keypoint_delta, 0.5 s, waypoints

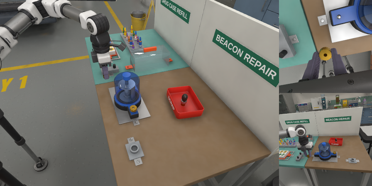R -148 469 635, 0 100 0, 31 0 -95, 26. Camera 1322, 1 68 74, 100 -1 0

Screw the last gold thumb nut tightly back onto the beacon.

R538465490490500485507500516
